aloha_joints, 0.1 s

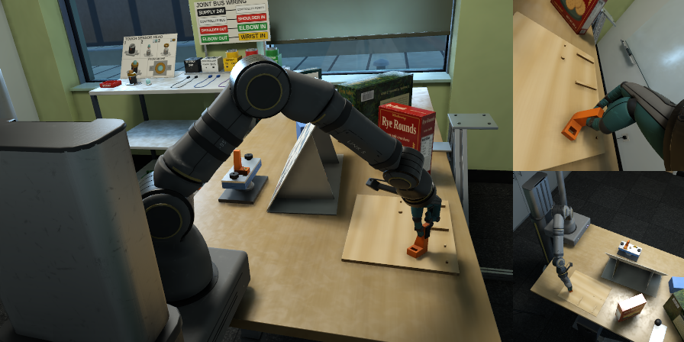R joints 64 37 0 95 50 21 -70, 344 -449 65, 0 0 -100, 79 -61 0, 5, tips 13 27 104, 13 51 105, 5 37 56. Torso joints 469. Base. Camera -480 -366 586, 86 30 -41, 29 -95 -9
[1.117, 0.654, 0.000, 1.655, 0.868, 0.361, -1.216, 0.06, 0.013, 0.027, 0.104, 0.013, 0.051, 0.105, 0.005, 0.037, 0.056, 0.469, 0.000, 0.000, 0.000]

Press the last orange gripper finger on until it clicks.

[1.084, 0.617, -0.038, 1.654, 0.835, 0.397, -1.161, 0.00, 0.015, 0.046, 0.097, 0.016, 0.032, 0.098, 0.005, 0.037, 0.054, 0.469, 0.000, 0.000, 0.000]
